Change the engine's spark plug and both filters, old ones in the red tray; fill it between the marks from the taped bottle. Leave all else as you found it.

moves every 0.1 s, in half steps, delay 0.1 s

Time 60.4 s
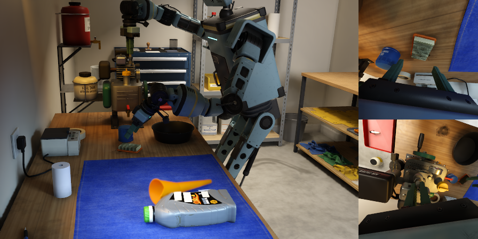C517 R442557717500600500561500421010e483511782 L453627614445582515473500404075e555599629

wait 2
R500500498500544500500
R500500498500588502500
R500500498500604502500
R500500498500604500500
R500500498500606500500
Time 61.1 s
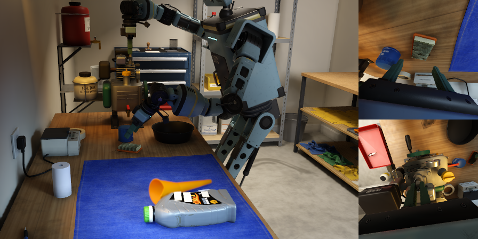C517 R442557717500600500513500401010e483510782 L453626614445582515473500404075e555599629

R500500498500606502500e505484495
R501500496500604502500
R501500496500604500500
R501498496500604500500
R501498494500606502500
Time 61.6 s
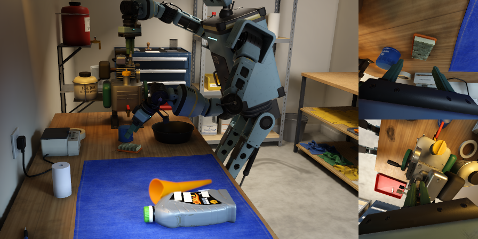C517 R442557717500600501424501435010e484507781 L453626614445582515473500404075e555599629

R499498494500604502500e511484490
R499498494500604502500
R497498493500606502500
R497498493500606502500
R497498493500604502500
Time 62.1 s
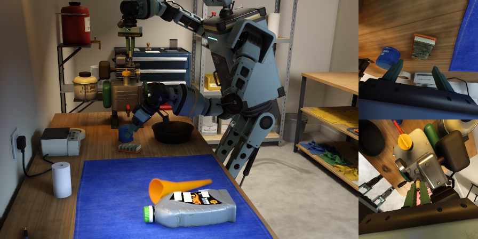C517 R443557717501600501404500528010e486504780 L453626614445582515473500404075e555599629

R496498493500604502500e512486493
R495498495500606502500 Le500500500
R495498495500606502500e512486491
R495498495499606504500
R493498494499606504500
